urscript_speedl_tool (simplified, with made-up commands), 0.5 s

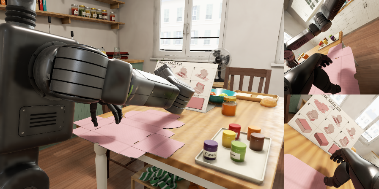R 177 277 1050, 15 97 19, 59 -24 77, 60, tips 15 9 124, 21 84 126, 4 85 125, -12 85 122, -27 87 109. L -135 284 757, 22 98 -5, -96 22 19, 77, tips 14 -1 125, 21 -92 126, 4 -93 125, -12 -93 122, -27 -91 109. Base. Camera 353, 0 22 97, 100 -1 0

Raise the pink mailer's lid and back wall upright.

right: speedl(in_tool([0.000, 0.001, 0.000, 0.00, 0.00, 0.00]), a=5)
right: rq_move(95)
right: set_thumb([0.000, 0.000, 0.000])
right: set_index([0.000, 0.003, 0.000])
right: set_middle([0.000, 0.000, 0.000])
right: set_ring([0.000, 0.000, 0.000])
right: set_little([0.000, 0.000, 0.000])
left: speedl(in_tool([0.003, 0.005, 0.030, 0.00, 0.00, 0.02]), a=5)
left: rq_move(51)
left: set_thumb([0.000, 0.000, 0.000])
left: set_index([0.000, 0.000, 0.000])
left: set_middle([0.000, 0.000, 0.000])
left: set_ring([0.000, 0.000, 0.000])
left: set_little([0.000, 0.000, 0.000])
set_base([0.000, 0.000, 0.000])
